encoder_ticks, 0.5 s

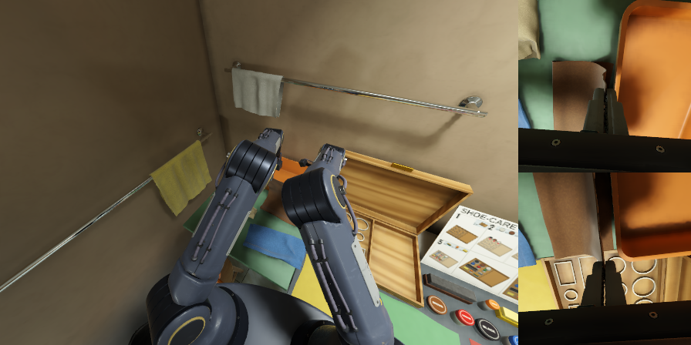R joints 129 -66 112 80 42 67 -89, 549 -96 146, 3 0 -100, 96 -26 3, 2. L joints -34 60 -45 65 20 66 -107, 604 112 145, 3 0 -100, 97 -26 3, 2. Torso joints 580. Base. Head 15 45. Camera 53 20 736, 68 18 -71, 26 -97 0
3519,1298,3318,2953,2523,2812,1036,2,1664,2732,1534,2782,2273,2804,835,2,580,0,0,2048,2218,2561

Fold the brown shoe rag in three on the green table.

3518,1182,3184,2929,2690,2888,953,3,1690,2758,1558,2743,2265,2808,848,3,579,0,0,2048,2219,2560
